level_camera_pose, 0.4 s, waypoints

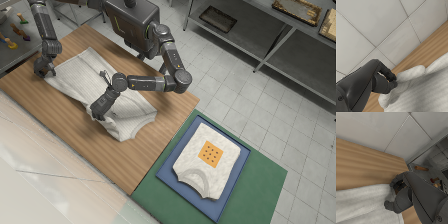R -628 917 626, -3 100 -1, -96 -3 -29, 44, tips 15 17 124, 21 76 126, 4 76 125, -12 77 122, -27 79 109. L -257 817 340, -16 97 -16, 69 23 69, 0, tips 16 -38 125, 23 -51 126, 6 -50 125, -13 -47 122, -28 -49 110. Base. Camera 945, 10 91 41, 99 -11 0
R343729407497600499404497471044t500500500i500500500m500500500r500500500l500500500 L436704335484597484569523569000t500500500i500500500m500500500r500500500l500500500 B500500500

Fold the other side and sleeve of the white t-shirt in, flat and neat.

R343730407497600499404497471044l500499500 Lt503466483i495522490m499509495
